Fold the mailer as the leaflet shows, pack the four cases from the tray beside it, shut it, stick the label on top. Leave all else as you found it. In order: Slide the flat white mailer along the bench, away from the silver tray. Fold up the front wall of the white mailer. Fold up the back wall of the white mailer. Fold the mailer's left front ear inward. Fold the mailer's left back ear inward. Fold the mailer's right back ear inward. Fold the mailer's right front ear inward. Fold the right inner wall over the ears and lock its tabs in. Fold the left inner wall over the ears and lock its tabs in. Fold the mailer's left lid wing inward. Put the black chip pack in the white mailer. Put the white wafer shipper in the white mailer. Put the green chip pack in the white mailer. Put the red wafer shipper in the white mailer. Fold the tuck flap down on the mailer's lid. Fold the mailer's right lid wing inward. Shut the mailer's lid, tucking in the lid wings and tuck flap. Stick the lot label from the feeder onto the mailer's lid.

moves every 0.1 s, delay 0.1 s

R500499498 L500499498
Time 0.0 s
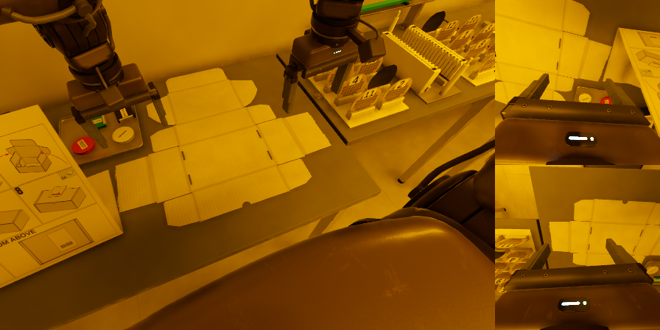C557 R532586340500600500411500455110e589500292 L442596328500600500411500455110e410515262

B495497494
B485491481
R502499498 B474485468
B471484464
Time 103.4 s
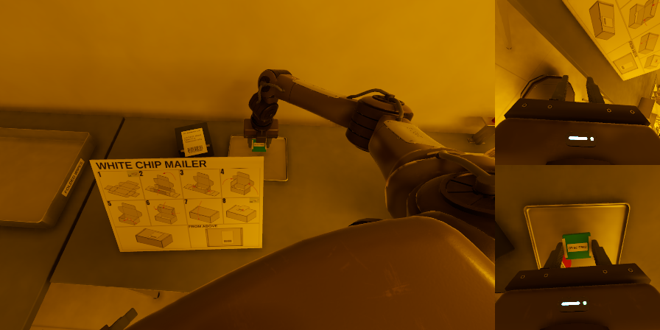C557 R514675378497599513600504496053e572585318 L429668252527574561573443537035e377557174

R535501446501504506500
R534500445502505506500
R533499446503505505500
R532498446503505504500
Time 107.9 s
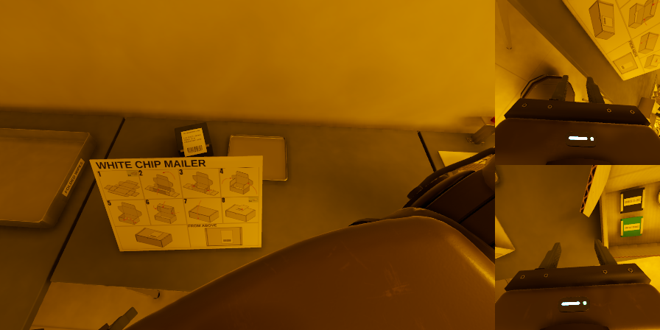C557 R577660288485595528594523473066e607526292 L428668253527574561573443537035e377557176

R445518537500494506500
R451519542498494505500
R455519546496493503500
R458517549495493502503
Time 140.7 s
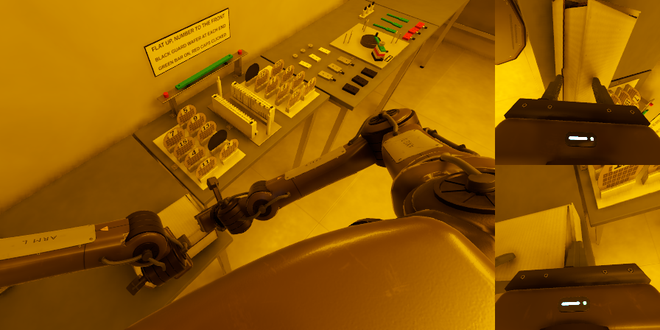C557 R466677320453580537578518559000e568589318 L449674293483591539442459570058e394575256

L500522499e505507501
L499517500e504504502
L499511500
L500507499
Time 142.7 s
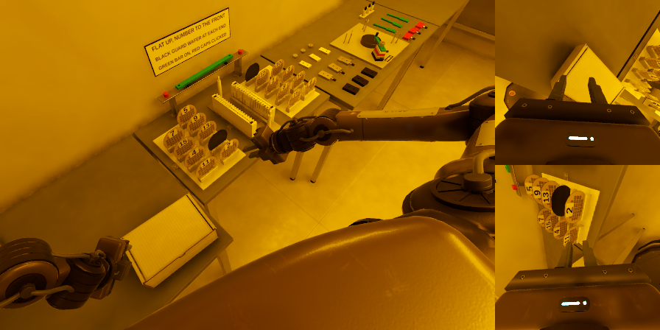C557 R504657367436571531557570457019e600567306 L421660283487592537528467590042e372556223

R513494517492509506500
R503497504498503502503 L499500498
hold
hold
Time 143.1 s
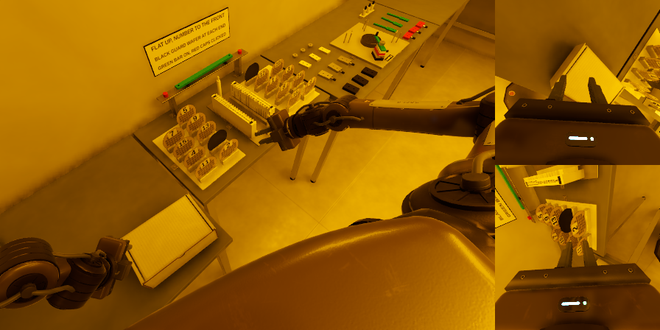C557 R509655374434568532545569443019e600567305 L421660283487592537528467590042e372556223

hold
hold
hold
hold
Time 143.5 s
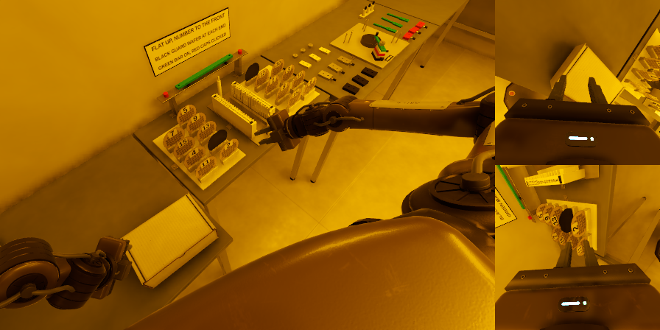C557 R509655374434568532545569444022e600567305 L421660283487592537527467590042e372556223

R500499498
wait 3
L500500498
R499499498
hold
hold
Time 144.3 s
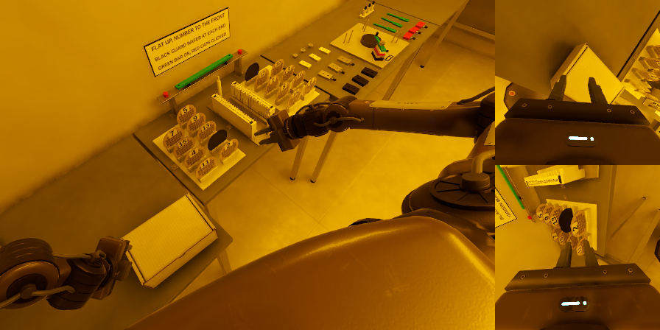C557 R509655374434568532545569444022e600567305 L421660283487592537527467590042e372556223

hold
B501501502
B503504508
B505507516
L497500498 B507510524
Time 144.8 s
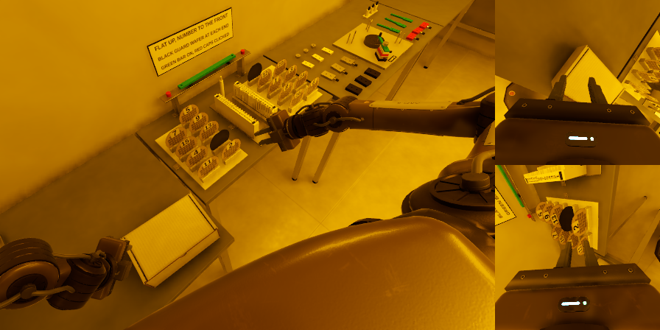C557 R508655374434568532545569444022e599567305 L421660283487592537528467590042e371556223

B510514531
B512518539
B514521546
B516523553
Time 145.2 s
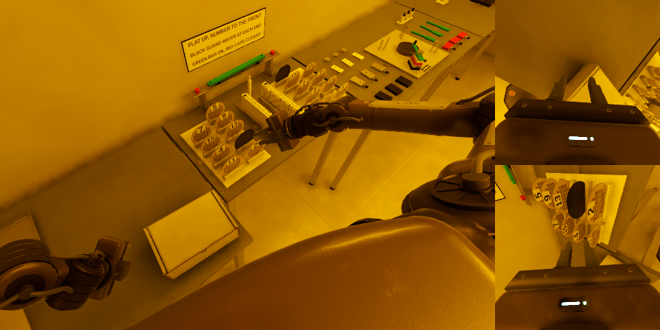C557 R508655374434568532545569444022e599567305 L420660283487592537527467590042e371556222

B518525559
B519528564
B521531568
B522533572
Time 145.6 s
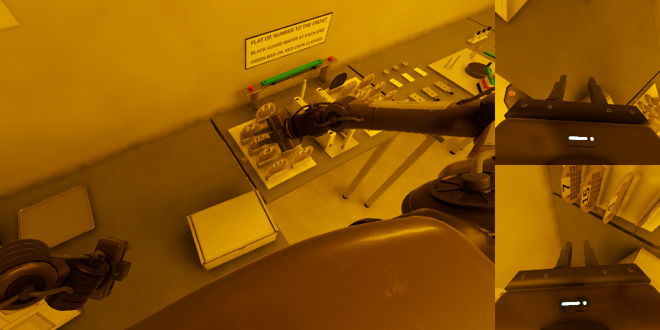C557 R508655373434568532545569444022e599567305 L421660283487592537528467590042e371556222

B522533575
B522535578
L501499498500500500500 B523536580
B524536581
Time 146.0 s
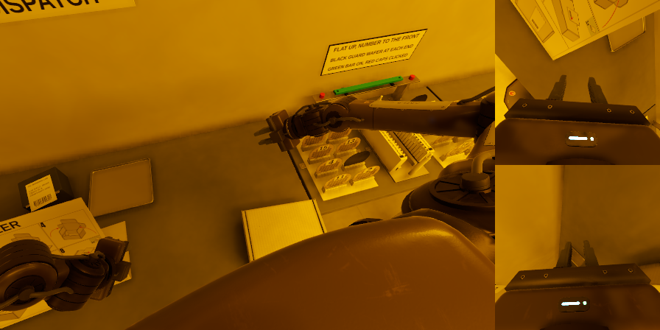C557 R509655373434568532545569444022e600567305 L421660282487592537527467590042e372556222

B524536581
B523536580
B522535578
B522534575
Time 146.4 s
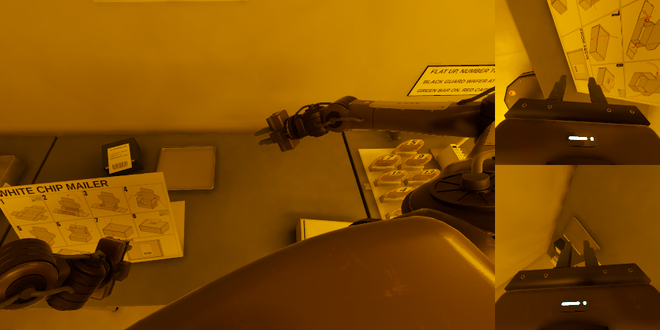C557 R509655373434568532545569444022e601567304 L421660282487592537527467590042e372556222

B521532572
B520530568
B519528563
B518526558
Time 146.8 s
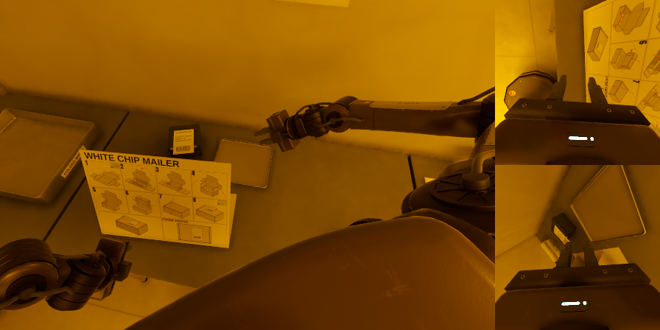C557 R509655373434568532545569444022e601567305 L422660283487592537527467590042e373556223

B516523552
B514519545
B512516538
R502499499500500500500 B510514531
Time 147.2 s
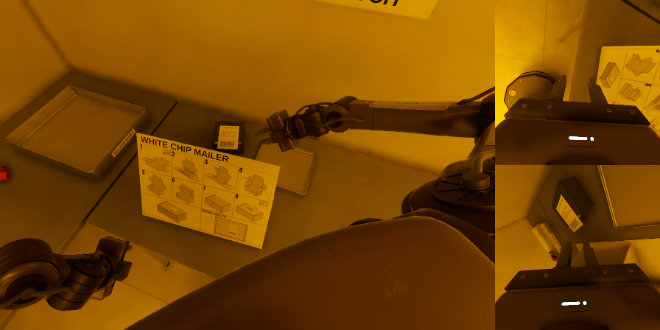C557 R509655373434569532545569444022e601567305 L422660283487592537527467590042e373556223

B507510523
B504506515
B502503508
R502499499
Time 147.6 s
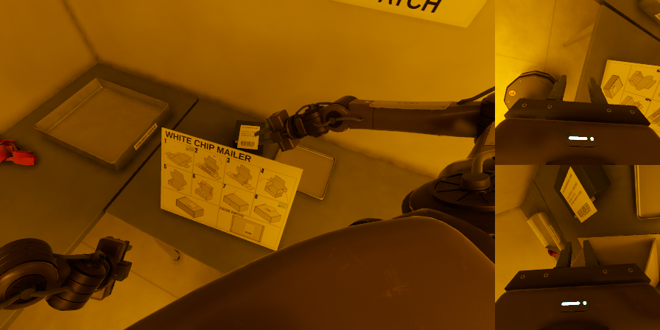C557 R509655374435569532545569444022e601567305 L422660283487592537527467590042e373556223

hold
hold
hold
hold
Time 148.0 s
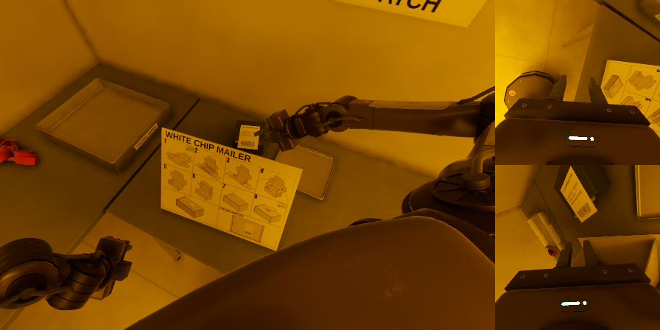C557 R509655374434569532545569444022e600567305 L421660283487592537527467590042e372556223

hold
hold
hold
hold
R504505500497507504504
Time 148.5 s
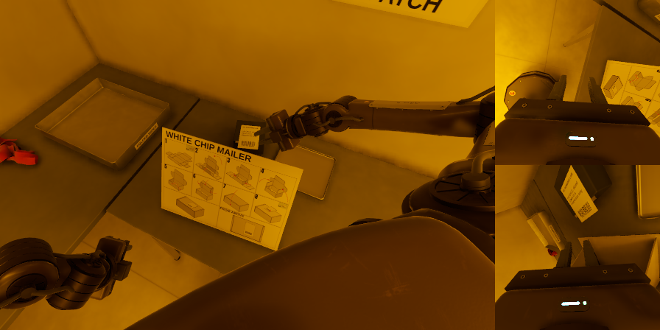C557 R509655374434569532545569444022e600567305 L421660283487592537527467590042e372556223

R508511501494515509513
R512516501491521513500
R514519502490525516520
R511523503490524515500
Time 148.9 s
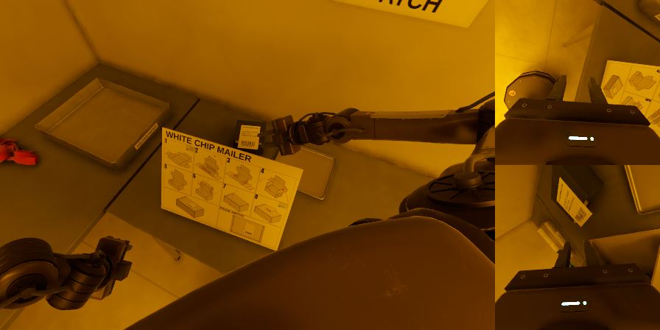C557 R513661375433562541518567428040e601570303 L421660283487592537527467590042e372556223

R505526506491521513500
R494526510495512507500
R486524511499504502500
R489514507
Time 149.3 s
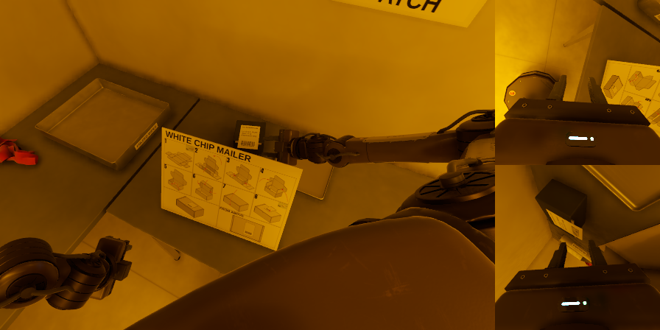C557 R513672379436557551489560421042e595581304 L421660283487592537527467590042e372556223

R496504501
hold
hold
hold
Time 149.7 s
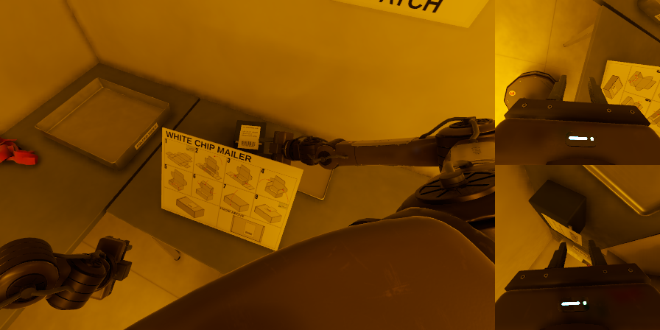C557 R511675380436556552489560421042e594582304 L421660283487592537527467590042e372556223

hold
R500499500
R501499500
R501499499
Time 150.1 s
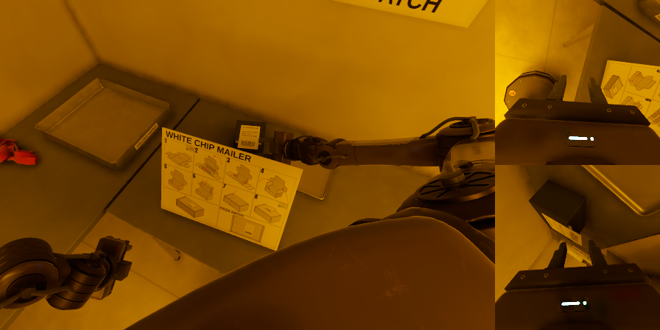C557 R512675380436556552489560421042e594582304 L421660283487592537527467590042e372556223

hold
hold
hold
R494503503
R488507507
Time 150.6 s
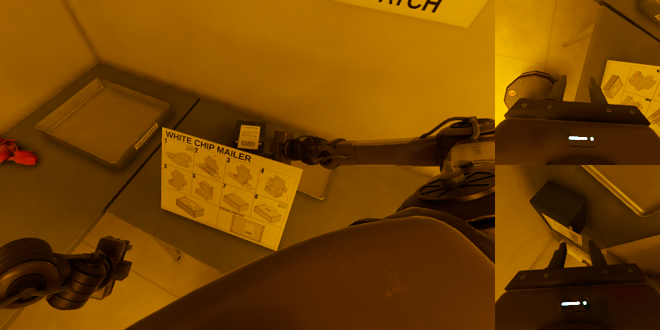C557 R512675380436557552489560421042e593583305 L421660283487592537527467590042e372556223

R485509508
R486510508
R489508507
R493504505
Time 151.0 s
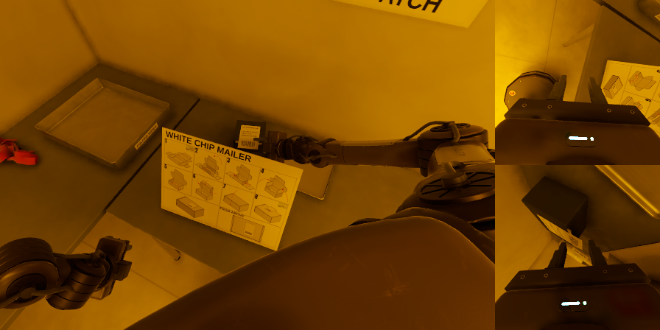C557 R506680384436556552489560421042e587589306 L421660283487592537527467590042e372556223

R497498504
R500492504
R501488503
R501488502
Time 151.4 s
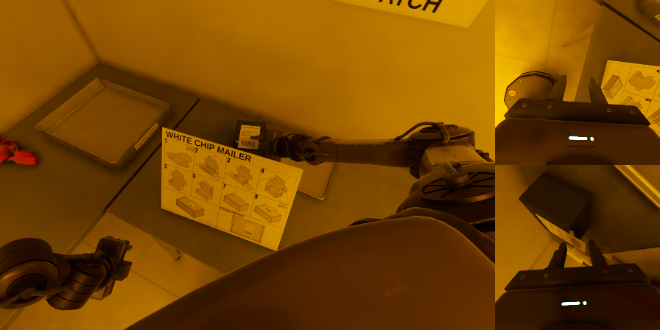C557 R505679387436556552489560421042e586588307 L421660283487592537527467590042e372556223

R500492501
hold
hold
R500499500500500500460
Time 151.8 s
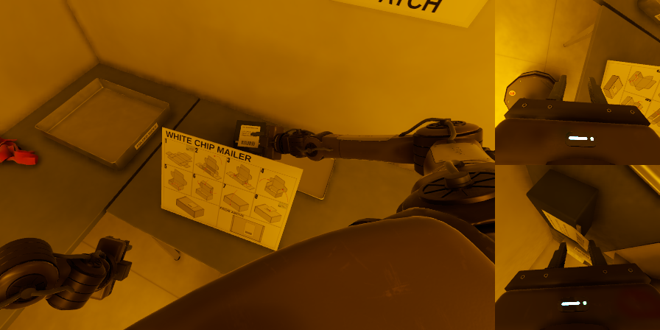C557 R505676388436557552489560421042e587587308 L421660283487592537527467590042e372556223

R500499500500500500460
R500499500501500500460
hold
hold
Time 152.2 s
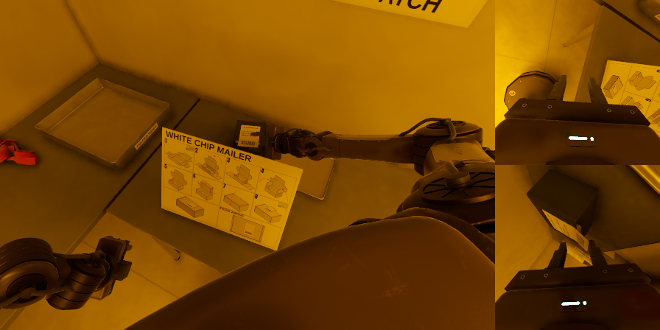C557 R504676387436557551490560420033e587587308 L421660283487592537527467590042e372556224

R500498503501501500467
hold
hold
hold
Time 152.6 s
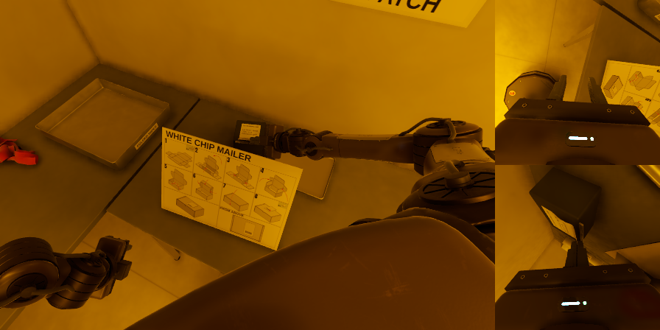C557 R504675389436555553488561422000e587587308 L421660283487592537527467590042e372556224

hold
hold
hold
hold
R500500498
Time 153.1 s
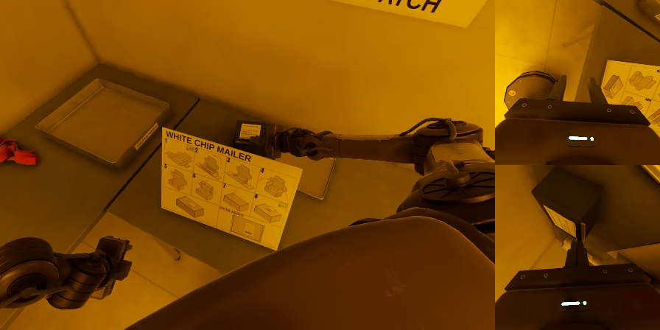C557 R504675389436555554488562422000e587587308 L421660283487592537527467590042e372556224

R501492500
R501476504503500499500e507486504
R501459506509500499500
R500449504513498499500
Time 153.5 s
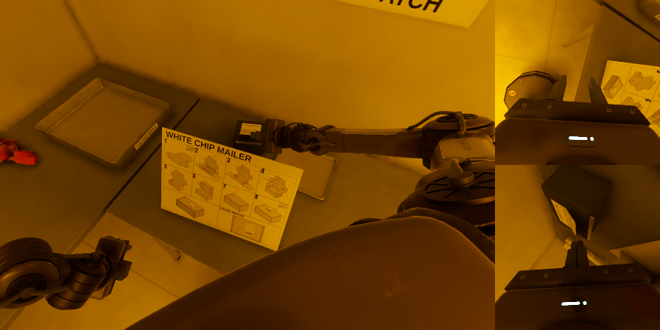C557 R505665390437553556489566425000e591581307 L421660283487592537527467590042e372556223

R496445499516496499500
R484455479515486503500
R474469459513476507500
R474480457510476507500
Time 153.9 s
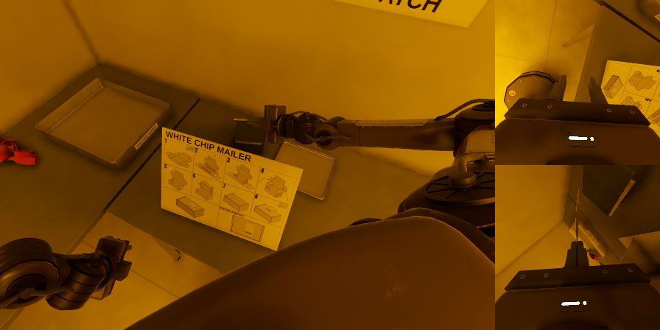C557 R498646383424538552500581441000e598574305 L421660283487592537527467590042e372556223

R479485465507481505500
R488491479504488503500
hold
hold
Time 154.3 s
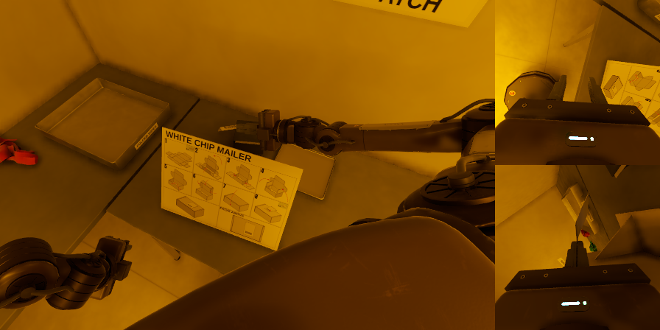C557 R493641373413531539507585447000e599573305 L421660283487592537527467590042e372556223

hold
hold
B498498496
B496495488
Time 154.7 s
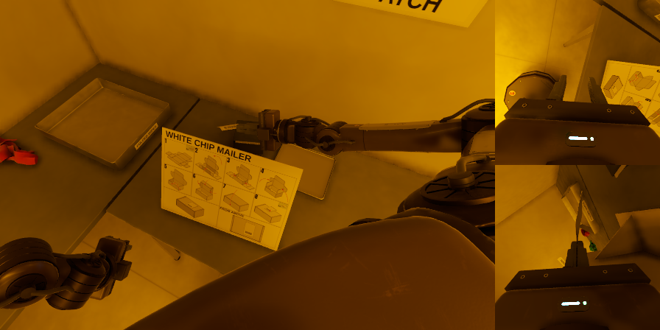C557 R493642373413531539507585447000e599573304 L421660283487592537527467590042e373556223

B493491480
B490487472
B487484464
B484481457
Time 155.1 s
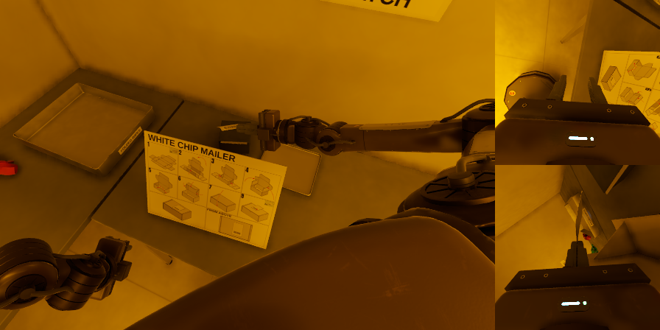C557 R493642373413531539507585447000e599573304 L422660283487592537527467590042e373556223

B481478450
B478476444
B477474438
B475472434
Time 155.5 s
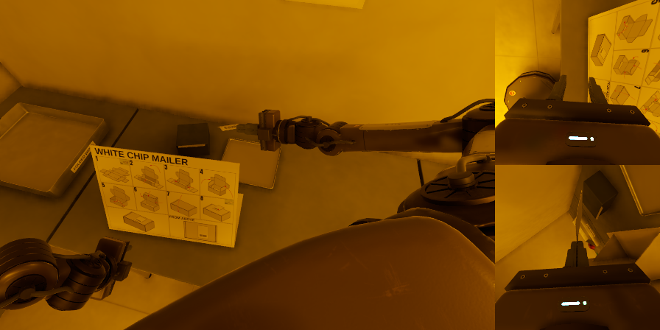C557 R493642373413531539507585447000e599573304 L421660283487592537527467590042e372556223

B473470429
B471468425
B470467422
B470467421
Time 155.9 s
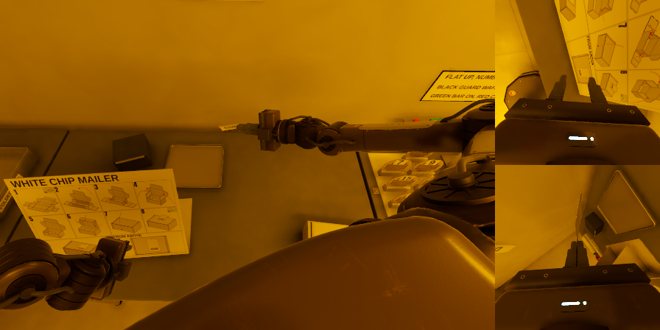C557 R493642373413531539507585447000e599573304 L421660282487592537527467590042e372556222

B469466420
B469466420
B470467421
B471468422
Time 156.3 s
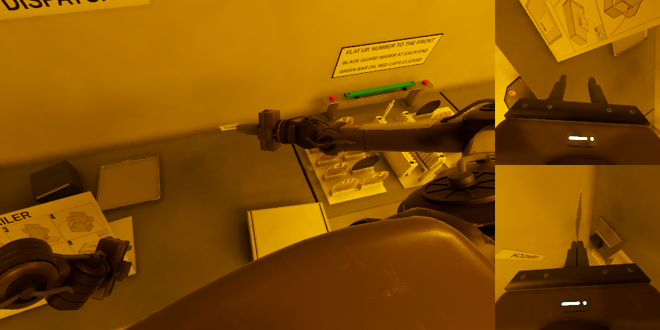C557 R493642373413531539507585447000e598573304 L421659282487592537527467590042e372556223

B471468425
B472469428
B474471432
B476473436
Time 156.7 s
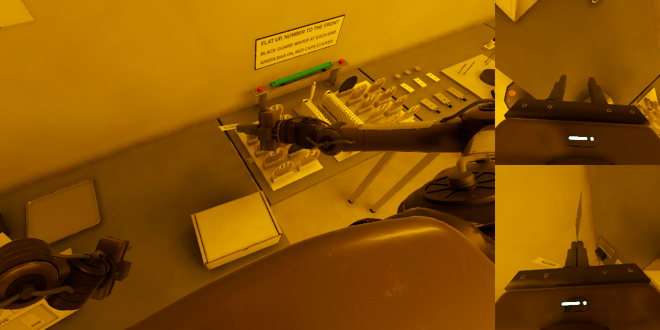C557 R493642373413531539507585447000e598573304 L421660283487592537527467590042e372556223

B478476442
B481478448
B484481455
B486483462
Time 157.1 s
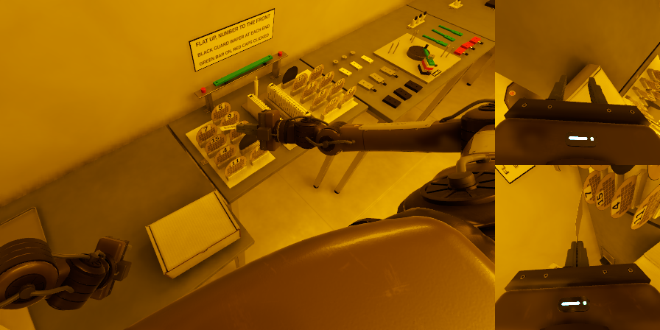C557 R492642373413531539507585447000e597574305 L421660283487592537527467590042e371556223

B489486470
B492490478
B495494485
hold
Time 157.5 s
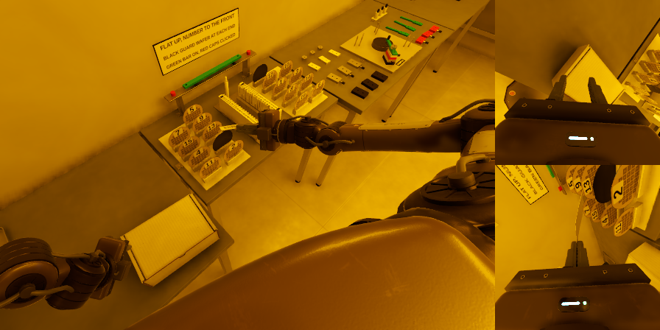C557 R492642373413531539506585447000e597574305 L421659283487592537528467590042e371556223

hold
hold
hold
hold
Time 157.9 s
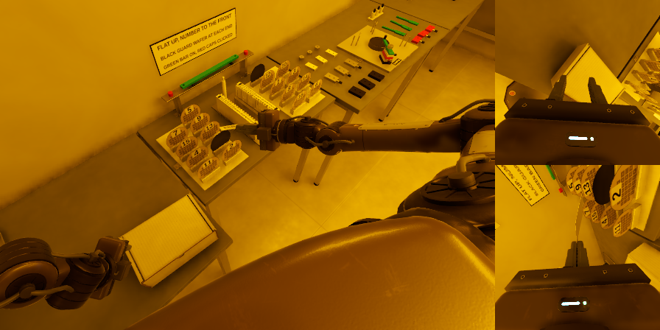C557 R493642374413531539507585447000e599574305 L421660283487592537527467590042e373556223

hold
hold
hold
hold
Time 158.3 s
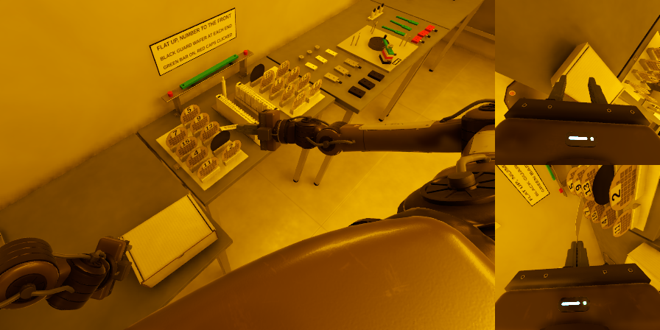C557 R493642373413531539507585447000e598573305 L421660283487592537527467590042e372556223

R492501483503498501500
R484503467505495502500
R477505453507493502500
R472506444508492502500
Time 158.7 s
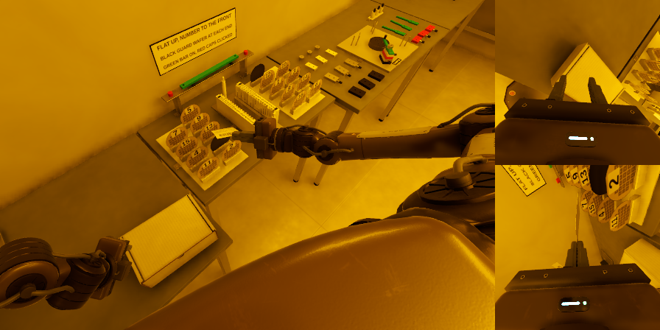C557 R486643361410527535508588454000e598576304 L421660283487592537527467590042e372556223

R470507440508492502500
R470509440508492502500
R470509441508491502500
R470510441508491502500e484522500
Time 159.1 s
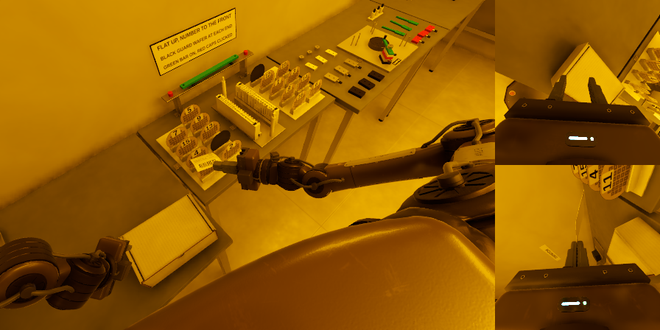C557 R472647336406521526511593466000e595584303 L421660283487592537527467590042e372556223

R470509441508492502500e482523500
R471510442508492501500
R472513443508492501500
R475516449507493501500
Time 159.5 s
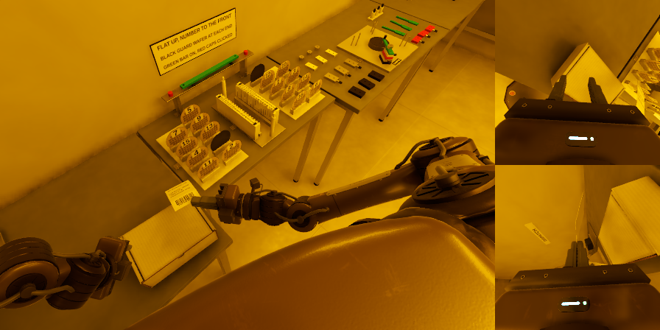C557 R459652310403516517512597480000e586595301 L421660283487592537527467590042e372556223

R486525469504496501500
R496531490
R501521499500499500500
R501506501
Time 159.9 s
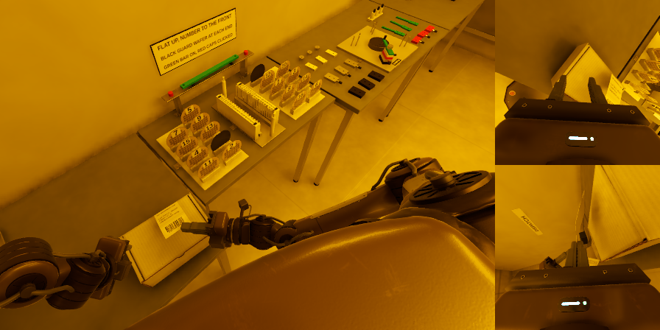C557 R455663303402514513512598484000e580603298 L421660283487592537527467590042e372556224

R501500500
hold
hold
hold
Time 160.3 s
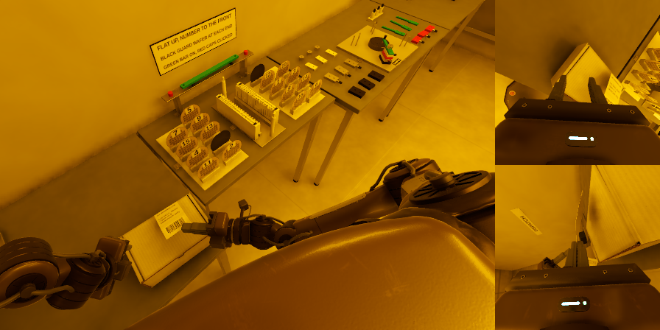C557 R455663303402515513512598484000e580603298 L421660283487592537527467590042e372556224

R498507493500499500500 L506502512498507503500
R496514488 L513506525495514507495
R499518490500499500500 L517509537493519510500
R503517495 L521510545492523511492
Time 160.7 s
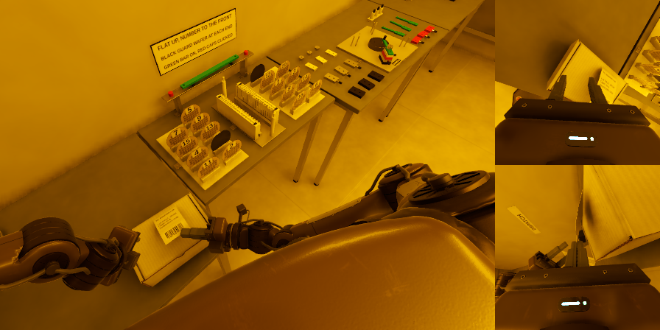C557 R453668300402515512513598484000e577606297 L426662293485593534547476585042e379558240

R504515497 L523510548491525512500e537501561
R503511497 L522511545491524511500e543501554
R502505497 L518518535493520509500
L513525524496514507500
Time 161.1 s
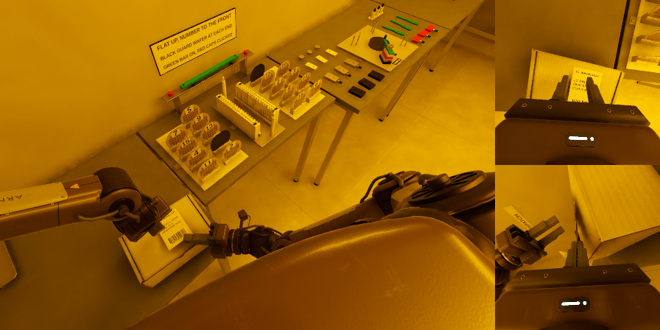C557 R454674298402514512512598484000e575608294 L435669312481594528576496565034e396560261

L506525512498508503500
L500520503
L498515498501500500497
L500510498501499500497
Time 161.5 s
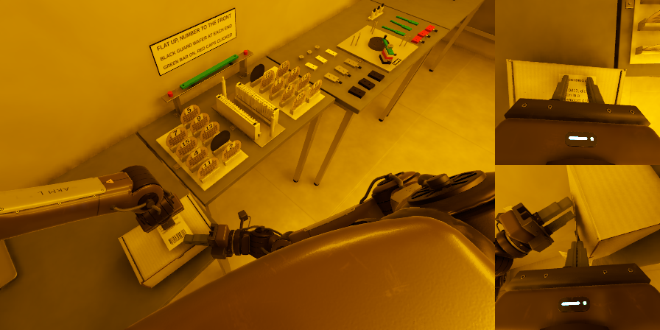C557 R454674298402515512513598484000e575608294 L437678316480594528580500560034e401565265

R500499498 L500507498
R500498498500500500514
hold
R500498499
